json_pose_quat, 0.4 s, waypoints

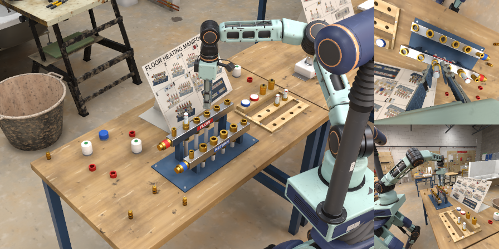R 519 225 212, 0 0 -100, -80 60 0, 25. Base. Camera -743 958 1253, 70 -36 -62, -46 -89 0
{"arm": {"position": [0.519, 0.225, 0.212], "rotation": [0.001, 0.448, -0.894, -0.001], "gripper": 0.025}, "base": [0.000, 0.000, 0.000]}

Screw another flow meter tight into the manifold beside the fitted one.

{"arm": {"position": [0.511, 0.271, 0.199], "rotation": [-0.002, 0.527, -0.850, -0.003], "gripper": 0.001}}
